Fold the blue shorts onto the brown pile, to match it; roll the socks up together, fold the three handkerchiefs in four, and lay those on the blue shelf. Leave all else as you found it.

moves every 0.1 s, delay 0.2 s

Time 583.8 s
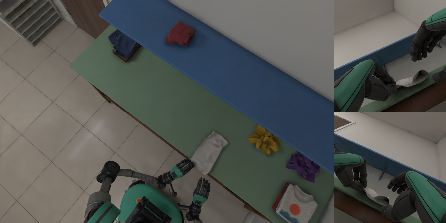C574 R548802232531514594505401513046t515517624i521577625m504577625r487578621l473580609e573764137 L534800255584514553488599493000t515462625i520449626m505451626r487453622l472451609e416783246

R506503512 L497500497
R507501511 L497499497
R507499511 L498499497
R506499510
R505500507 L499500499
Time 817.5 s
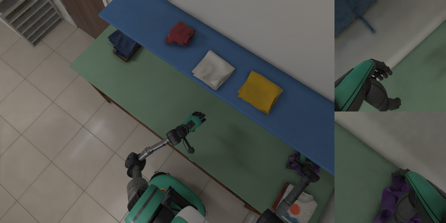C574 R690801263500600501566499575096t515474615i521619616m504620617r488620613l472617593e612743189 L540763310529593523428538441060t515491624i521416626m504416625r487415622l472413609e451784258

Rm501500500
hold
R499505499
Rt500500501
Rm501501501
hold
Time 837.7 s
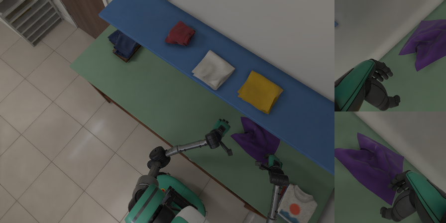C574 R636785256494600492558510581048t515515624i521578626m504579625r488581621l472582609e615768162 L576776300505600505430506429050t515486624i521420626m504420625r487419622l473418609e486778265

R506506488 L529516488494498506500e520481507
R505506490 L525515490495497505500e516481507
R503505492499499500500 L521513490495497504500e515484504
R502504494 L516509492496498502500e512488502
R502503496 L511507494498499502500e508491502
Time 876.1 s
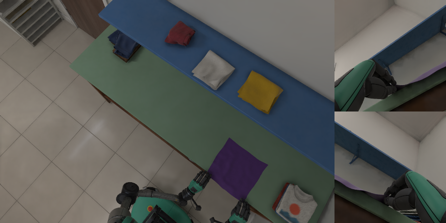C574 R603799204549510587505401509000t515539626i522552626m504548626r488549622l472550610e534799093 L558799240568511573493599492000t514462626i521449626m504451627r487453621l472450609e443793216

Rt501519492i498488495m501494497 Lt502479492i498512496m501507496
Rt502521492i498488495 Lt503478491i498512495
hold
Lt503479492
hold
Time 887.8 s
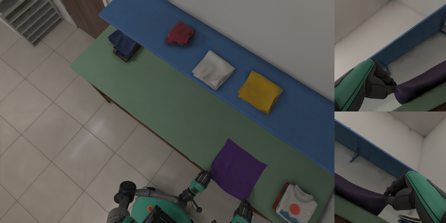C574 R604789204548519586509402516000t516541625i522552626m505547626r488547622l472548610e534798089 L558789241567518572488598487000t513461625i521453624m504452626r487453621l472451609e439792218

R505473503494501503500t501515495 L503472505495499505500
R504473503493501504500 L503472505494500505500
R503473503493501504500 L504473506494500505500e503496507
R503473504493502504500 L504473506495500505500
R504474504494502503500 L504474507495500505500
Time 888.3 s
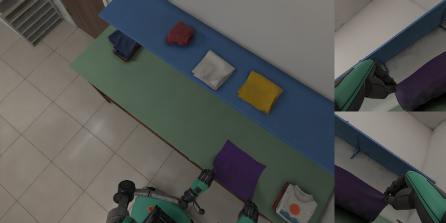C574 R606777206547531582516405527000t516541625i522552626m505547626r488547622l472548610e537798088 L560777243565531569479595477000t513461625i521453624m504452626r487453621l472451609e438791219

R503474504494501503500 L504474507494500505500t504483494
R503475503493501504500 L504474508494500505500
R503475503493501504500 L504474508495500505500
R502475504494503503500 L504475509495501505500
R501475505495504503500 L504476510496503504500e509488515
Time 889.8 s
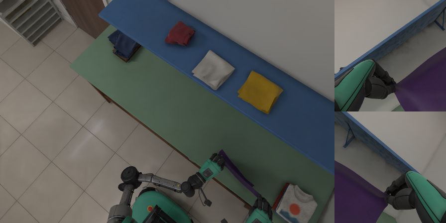C574 R605741216551560561539420546000t516542625i522553626m505547626r488547622l472548610e555797121 L565741260562560551453580462000t512460625i521453625m504451626r487453621l472451609e449774238

R487488510497506502500e512489523 L498488519497507503500
R485489509498507502500e509489523 L497489519498508503500i499507497
R481490510498507502500e510487523 L495490521499509502500
R478490510498508501500e511485523 L494491522499509501500
R475491511499508501500e510483524 L493492522499509501500
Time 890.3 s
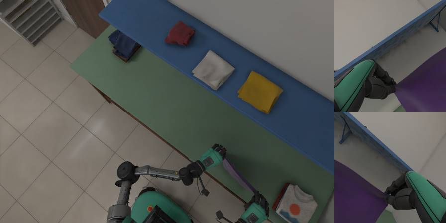C574 R597734221555566551549425545000t516542625i522553626m505547626r488547622l472548610e564790136 L564734271564566539443575466000t512460625i520453625m504451626r487453621l472451609e445762246

R473492511499508502500e509482525 L492492522499509502500
R473494511498508502500e506481526 L491494521499510502500
R474495511498508502500e498484528 L490496521499510502500
R474496511499507501500e491488527 L489498519499508501500
R475498511499506501500e487491524 L489499518499507501500
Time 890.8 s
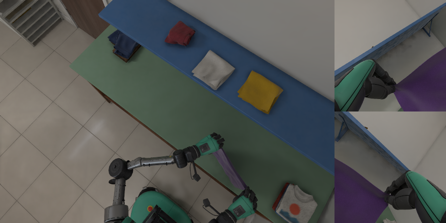C574 R586731226559568542556427540000t516542625i522553626m505547626r488547622l472548610e568783146 L561731280567569528437573474000t512460625i520453624m504451626r487453621l472451609e438754249

R476498510499506501500e486491522 L489500517500507501500
R476499510500506500500e486491520 L489499516500506500500
R476500510500505500500e487491518 L488501516500505500500
R476500511500505500500e492487518 L488500516500505500500
R476499511500505500500e497482518 L488499515500505500500
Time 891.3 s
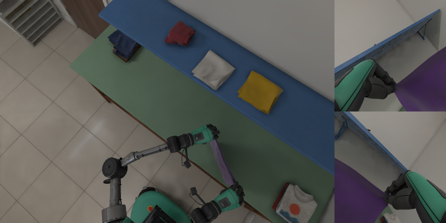C574 R573730232563569535561428533000t516542625i522553626m505547626r488547622l472548610e562778158 L556730289569569520433572481000t512460625i520453624m504451626r487453621l472451609e432747251

R477499511500505500500e498480518 L487500515500506500500
R477499510500505500500e494481518 L487500514500506500500
R477500510500506500500e482489517 L487500514500506500500
R476500511500506501500e471496515 L487500514500505500500
R476500511500505501500e466499513 L487500514500505501500
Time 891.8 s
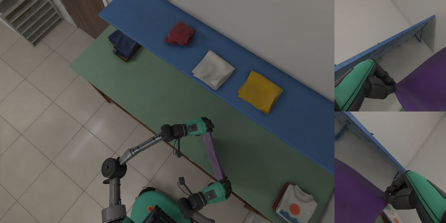C574 R561730237566569528563428527000t516542625i522554626m505547626r488547622l472548610e559769167 L550730296571569513432572488000t512461625i520453624m504451626r487453621l472451609e431747251

R478499510500504500500e469498511 L487500512500505501500
R481499508500504500500e474498508 L489500510500504500500
R486500506500503500500e480498506 L492500508500503500500
R490500504500502500500e486498503 L494500505
Re493500501 L497500503500502501500
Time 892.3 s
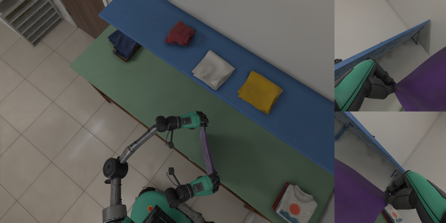C574 R550730243568569522566428521000t516542625i522554626m505547626r488547622l472548610e544767174 L543730302572569507431572494000t512461625i520453624m504451626r487453621l472451609e433748251

L499500501
hold
hold
hold
hold
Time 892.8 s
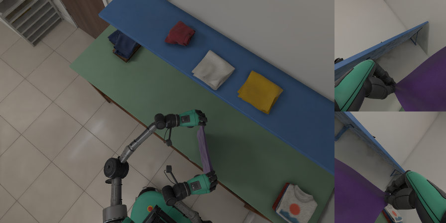C574 R549730244569569522566428521000t516542625i522554626m505547626r488547622l472548610e541767175 L542730303572569505431572495000t512461625i520453624m504451626r487453621l472451609e434748251

hold
hold
hold
hold
hold
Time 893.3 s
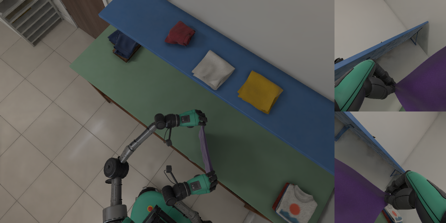C574 R549730243569569522566428521000t516542625i522554626m505547626r488547622l472548610e541767175 L542730303572569505431572495000t512461625i520453624m504451626r487453621l472451609e434748251

hold
hold
hold
hold
hold
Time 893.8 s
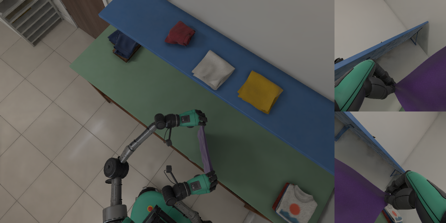C574 R549730243569569522566428521000t516542625i522554626m505547626r488547622l472548610e541767175 L542730303572569505431572495000t512461625i520453624m504451626r487453621l472451609e434748251

hold
hold
hold
hold
hold
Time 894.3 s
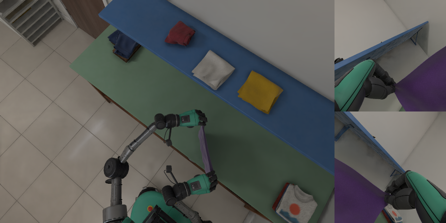C574 R549730243569569522566428521000t516542625i522554626m505547626r488547622l472548610e541767175 L542730303572569505431572495000t512461625i520453624m504451626r487453621l472451609e434748251

hold
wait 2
R501500500
R501500501 L500500499
R500500501 L500500498
R500500501 L501501497
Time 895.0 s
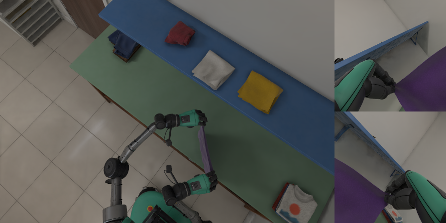C574 R549730244569569522566428521000t516542625i522554626m505547626r488547622l472548610e541767175 L542730303572569505431572495000t512461625i520453624m504451626r487453621l472451609e434748251

hold
hold
hold
hold
hold
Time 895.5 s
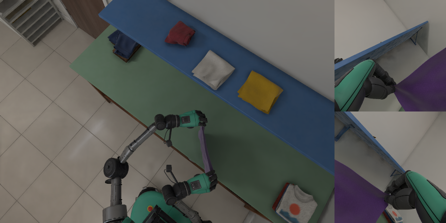C574 R549730244569569522566428521000t516542625i522554626m505547626r488547622l472548610e540767175 L542730302572570505431572495000t512461625i520453624m504451626r487453621l472451609e433748251

hold
L500499499
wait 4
B499503497
B499509493
B499515488
B498521483
B497526478
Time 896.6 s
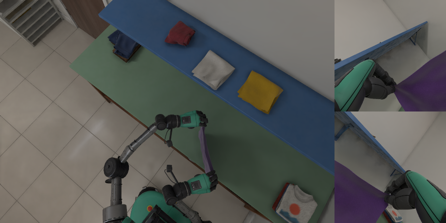C574 R549730244569570521567428520000t516542625i522554626m505547626r488547622l472548610e539767175 L543730302572570504430572496000t512461625i520453624m504451626r487453621l472451609e433748252

B497532473
B498537469
B497542465
B497546462
B497550458
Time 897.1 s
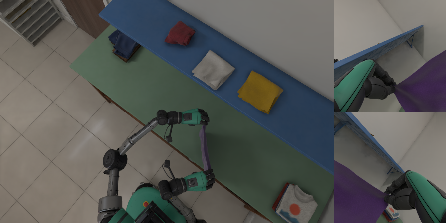C574 R546730245570570516568428514000t516542625i522554626m505547625r488547622l472548610e531767178 L545730304572570498430572502000t511461625i520453624m504451626r487453621l472451609e431748263

B497553455
B496556453
B496559451
B496561450
B496562449
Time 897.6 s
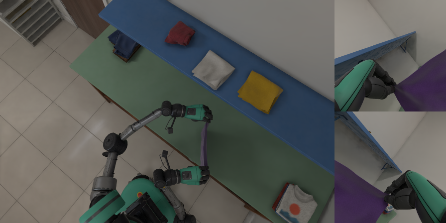C574 R540730250572570503569428503000t516542625i522554626m505546625r488547622l472548610e513767186 L549730307570570486432572513000t511461625i520453624m504451626r487453621l472451609e431748288

B497562448
B497562448
B496561449
B496560450
B497558452
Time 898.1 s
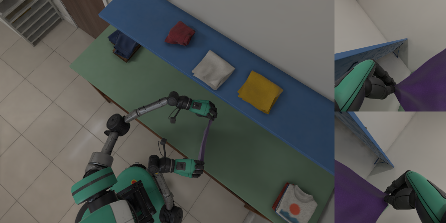C574 R535730255571570490569428490000t516542625i522554627m505546625r488547622l472548610e497767197 L555730310567570474435572526000t511461625i520453624m504451627r487453621l472451609e435748313

B497555454
B496552456
B496549459
B497545463
B497540466
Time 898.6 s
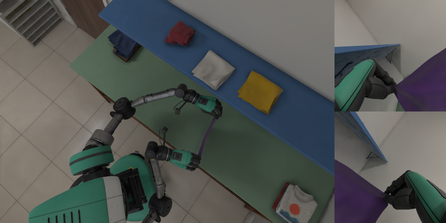C574 R532731260569569479567428480000t516542625i522554627m505546625r488547622l472548610e486767207 L560730312562570464440572535000t511461625i520454624m504450627r487453621l472451609e441748330

B497535470
B498530475
B498525480
B498519484
B499513489
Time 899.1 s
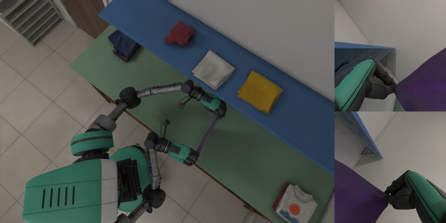C574 R530730264566569471564428472000t517542625i522554627m505546625r488547622l472548610e479767217 L564730312557570457444572542000t511461625i520454624m504450627r487453621l472451609e448748344

B500507495
hold
hold
hold
hold
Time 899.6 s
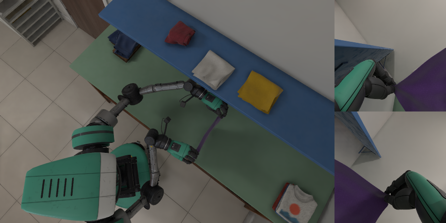C574 R530730266565569469563428470000t517542625i522554627m505546625r488547622l472548610e477767220 L565730312556570455446572544000t511461625i520454624m504450627r487453621l472451609e450748349

hold
hold
hold
hold
hold
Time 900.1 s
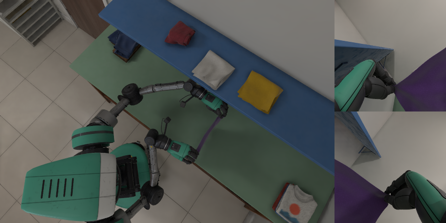C574 R530730265565569469563428470000t517542625i522554627m505546625r488547622l472548610e477767220 L565730312556570455446572544000t511461625i520454624m504450627r487453621l472451609e450748349

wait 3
R499503501500501500500 L500502500
R499508503500502500500 L501504501500501500500
R500513504500503500500 L502507502
R501515503500503500500 L503509502500501500500
R502515501 L504510499500501500500
R504513498500501500500 L506510496
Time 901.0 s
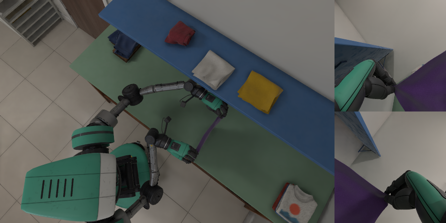C574 R530734266564569467562428468000t517542625i522554627m505546625r488547622l472548610e475768221 L565733313555570454446572544000t511461625i520454624m504450627r487453621l472451609e450749348

R508511494e505503490 L509510493
R512510491e510501486 L511510491
R514510489e512500483 L513509490
R515510488e512500483 L514510489
R514510489e511500483 L514511489
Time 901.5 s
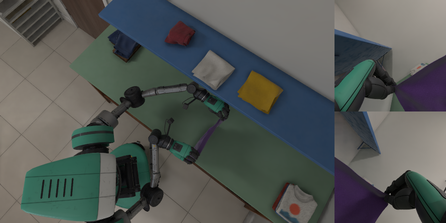C574 R534741264564569466561428468000t517542625i522554627m505546625r488547622l472548610e478770215 L570738310555570454447572545000t511461625i520454624m504450627r487453621l472451609e454751344

R513510490e510500484 L512512490
R511511491e509499485 L511511491500499500500
R510511492e508499485 L510511492500498499500
R510512492e507498485 L510512492500498499500
R511512492e508498485 L509513492500498500500
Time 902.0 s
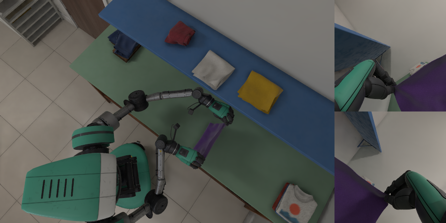C574 R541746259564569466561428467000t517542625i522554627m505546625r488547622l472548610e483769207 L576744305555570454446572544000t511461625i520454624m504450627r487453621l472451609e459753339

R511512492e508497485 L509513492500498500500
R510513492e507499486 L509514492500498500500
R510513492e501504489 L509512493500498500500
R509513492e497508491 L509513493500498500500
R509512492 L509512493
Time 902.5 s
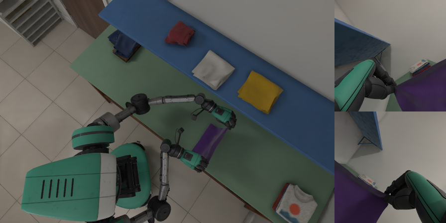C574 R545752255564569466561428467000t517542625i522554627m505546625r488547622l472548610e486768201 L581750301557569456445572542000t511461625i520454624m504450627r487453621l472451609e461755336

R509513492 L508513492500498500500
R510514492 L508513493
R509513493 L508514493500498500500
R509513493 L508514494500498499500
R509513493 L507514493
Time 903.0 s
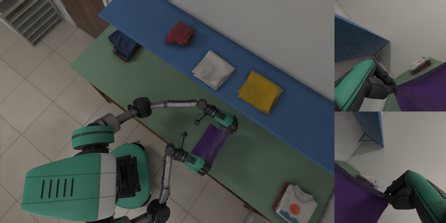C574 R551760250564569466561428467000t516542625i522554627m505546625r488547622l472548610e485772196 L586758297558570458444572541000t511461625i520454624m504450627r487453621l472451609e464757331

R509514493499500499500 L507514494500499499500
R509514493 L508514494499498499500
R509514493 L508515494
R508514493 L507514494500498499500
R508514493500500499500 L507514494
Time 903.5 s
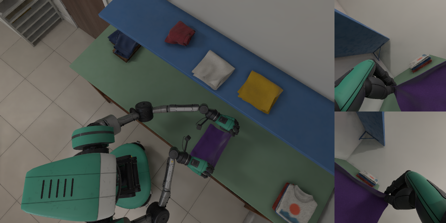C574 R555766247564569465561427468000t516542625i522554627m505546625r488547622l472548610e484774193 L590765294560569459443573539000t511461625i520454624m504450627r487453621l472451609e466760326

R509514493 L507515494500498499500
R509514493 L506515494
R508514494500499499500 L506516495
R507513494 L506514496500499500500
R506512495e501500495 L505511495499498500500
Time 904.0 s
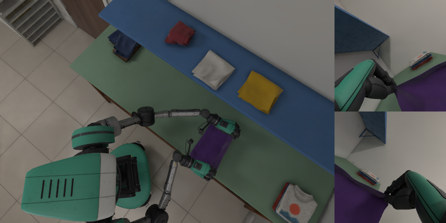C574 R561774243565568466560427468000t516542625i522554627m505546625r488547622l472548610e482777189 L594773291562568460443574537000t511461625i520454624m504450627r487453621l472451609e469762319

R504508496 L503508497
R503505498 L502507498
R501503499
hold
hold
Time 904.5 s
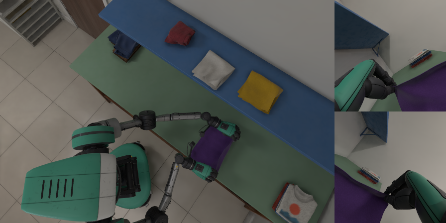C574 R563779241566567466559426468000t516542625i522554627m505546625r488547622l472548610e482777187 L596778289563567460443574535000t511461625i520454624m504450627r487453621l472451609e470762315

hold
L500500500
hold
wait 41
R500502500499501500500 L499503500
R499505500 L499507501
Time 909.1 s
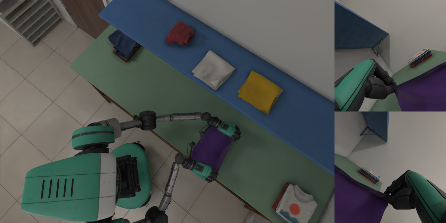C574 R563780241566567466559426468000t516542625i522554627m505546625r488547622l472548610e482777187 L596778289563567460443574535000t511461625i520454624m504450627r487453621l472451609e470762315

R498508500 L499511502501500500500
R497510501501500501500 L498512503
R495510502 L496512504501500501500
R494509504501500502500 L495510505501501501500
R492507506 L492507507502502502500
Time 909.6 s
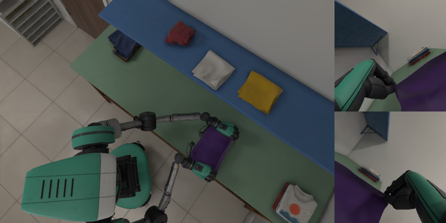C574 R562783241565568465560426468000t516542625i522554627m505546625r488547622l472548610e481778188 L595783290562568461443574536000t511461625i520454624m504450627r487453621l472451609e470763314

R490506507501500502500 L490507508501502502500
R487506509501500502500 L488506509501502502500
R486505510501500502500 L487505510501502502500e490504515
R486505510501500502500 L486504510501503502500
R487504509501500502500 L487504510501503502500
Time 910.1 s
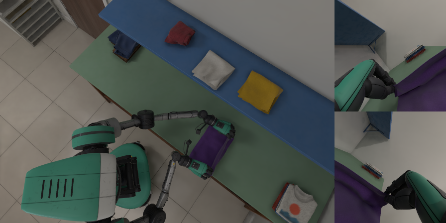C574 R557787245563570466562429467000t516542625i522554627m505546625r488547622l472548610e479780190 L591787294559570461442571539000t511461625i520454624m504450627r487453621l472451609e467765317

R488504509 L488504509
R489504509500500502500 L488504509501502501500
R488505508 L488504510501502501500
R488504509501500502500 L488503509501502502500
R488504509 L488503509
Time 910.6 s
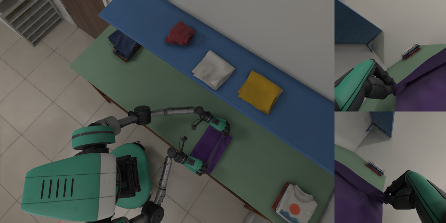C574 R551790250560573467564431466000t516542625i522554627m505546625r488547622l472548610e477782194 L584790299556573460441569543000t511461625i520454624m504450627r487453621l472451609e462767324

R488504509501500502500 L488503509501502501500
R488504509 L488503509501502501500
R488503509501501501500e499499506 L488503509501502502500
R488503508501501501500e503496505 L488503509
R488503509501500502500e505494504 L488503509501502501500
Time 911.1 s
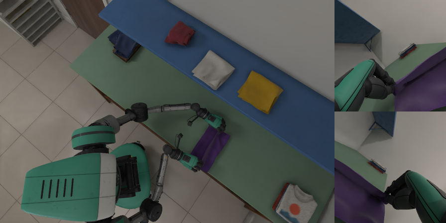C574 R545792255559575468566433465000t516542625i522554627m505546625r488547622l472548610e474783197 L578792304553575460441566546000t511461625i520454624m504450627r487453621l472451609e457769329

R488503509e506493504 L488504509
R487504509e506493504 L489502509501501501500
R488503509501500501500e506493505 L488503509501501501500
R488503509501500502500e505493506 L488502509501502501500
R489503508 L489503509
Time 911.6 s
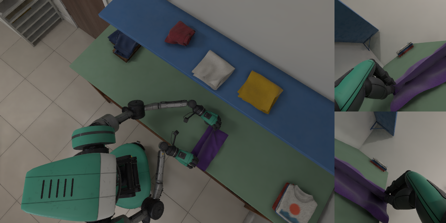C574 R539794260557576469567435464000t516542625i522554627m505546625r488547622l472548610e477780200 L572793308551576460441565548000t511461625i520454624m504450627r487453621l472451609e453770333

R490503507 L491502507500501501500
R492502505500500501500 L493502506500501501500
R495500503 L495500504
R498500501
R499500500
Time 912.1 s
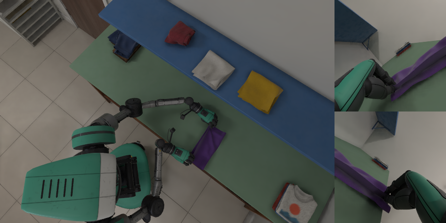C574 R534795264556577470568436464000t516542625i522554627m505546625r488547622l472548610e477779203 L567795312549577460441564550000t511461625i520454624m504450627r487453621l472451609e449771336

hold
hold
hold
hold
L500500501
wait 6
R500500500501500502500t500513495m500497498l500501500 L500499500502500502500i500505498
R500499500502500503500t500507497i498494498m499502500r499504500l499505500 L500499500503500503500t505490497i501500500m500501498r500495501l499496501
R500499499503500504500t499495499i499504499m499512501r499511500l498514501 L500498500503500504500t505502499i501489502m499491499r500489501l500492501
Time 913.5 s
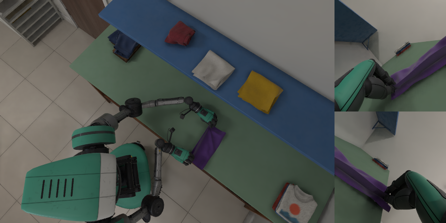C574 R534796264556577470568437464000t516542625i522554627m505546625r488547622l472548610e477779203 L567795313549577460441563550000t511461625i520454624m504450627r487453621l472451609e448770337

R500499499503500505500t499487500i499512500m500516501r500516501l500517500 L501498500503500504500t504510499i500483502m500486499r500487500l500485500
R500500499503500505500t499485500i499514500m500514500r501511500 L501498499503500504500t504512499i499482500m500486499r500486500
R500499500502500504500i500508499m500510499r501509500 L500499499503500504500t501510500m500492500l499490499
Rt499491500i500502499l501503499 Lt500504500i500494499l501495500
Rt499492501m500502500 Li500499500l501497500
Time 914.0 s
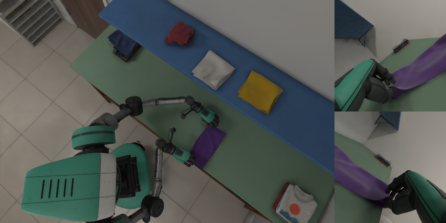C574 R534795264549583474573444461016t516533624i521566626m504562626r488562622l472566610e476779203 L567795313543583464436556553019t515470624i521437626m504436625r487437622l472436610e450767338

Rt500498500
Rt500501500
Rt500503500
hold
hold
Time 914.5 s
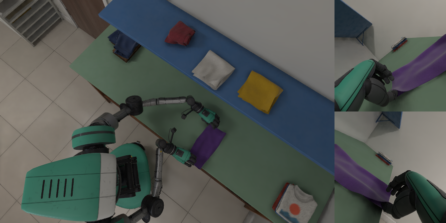C574 R533796264548584474574445461024t515527624i521566625m504565625r488566622l473568609e476779203 L567795313542584465436554554023t515472624i521434625m504434625r487434622l473432609e450767339

hold
R498500501501500500500 L498500501
R496499503 L496500502
R493499506e493504506 L494500504
R491499507e489506508 L492499505500501500500
R489499508e488507508 L491499506
R489498507e489505508 L491499507e492497508
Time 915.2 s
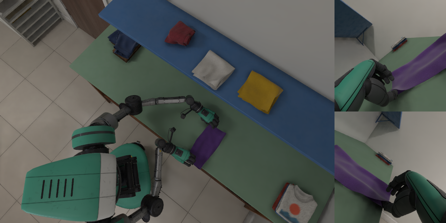C574 R532795265548584475574445460022t515528624i521566625m504565625r488566622l473568609e475780204 L566795314542584465436554554023t515472624i521434625m504434625r487434622l473432609e448767339

R489499508e489505508 L491499507
R490498508e489504508 L491498506
R490497508e489504508 L490499506
R491496507e490504508 L491498506
R491496506e491503507 L493496505
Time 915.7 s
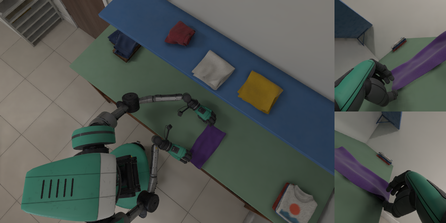C574 R527795269548584475574446460022t515529624i521566625m504565625r488566622l473568609e470783208 L561795317542584465436554554023t515472624i521434625m504434625r487434622l473432609e444767343

R492495505e491502506 L494495504
R493491505e491501507 L495492504
R494490504e492501507 L495491503
R495490503e494501506 L496490502
R496490503e495501505 L497490502
